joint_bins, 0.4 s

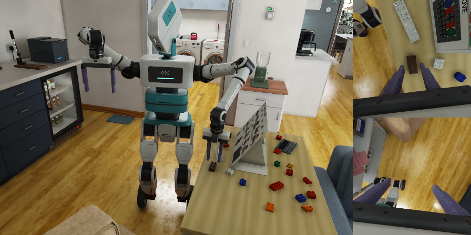R joints -21 135 40 97 -48 93 -147, 407 -303 393, 0 0 -100, 0 -100 0, 128. L joints -61 142 28 99 -68 47 23, 460 300 59, -1 0 -100, 27 96 0, 47. Torso joints 348. Base. Camera 1617 174 812, -91 -6 -41, -8 100 3

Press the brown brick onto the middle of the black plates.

128 128 128 128 128 128 128 255 122 131 128 124 127 123 128 93 128 128 128 128
